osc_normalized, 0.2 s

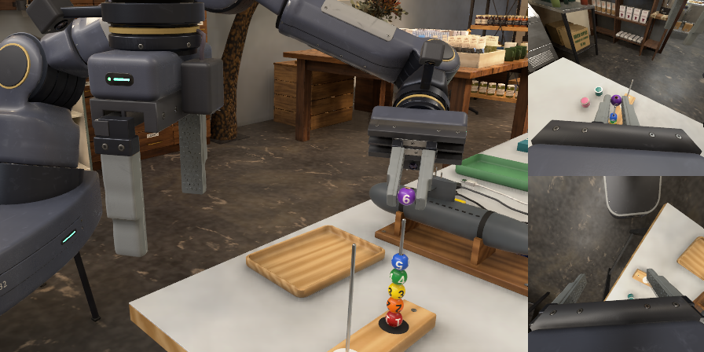R 444 -179 240, 0 0 -100, 0 100 0, 110. L 636 31 186, -9 -86 -50, -99 10 0, 19. Camera 605 -528 396, -22 92 -33, 97 23 0

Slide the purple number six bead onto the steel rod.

[0.000, 0.000, 0.000, 0.000, 0.000, 0.000, -1.00, -0.005, -0.004, -0.017, 0.005, -0.024, 0.001, 0.72]
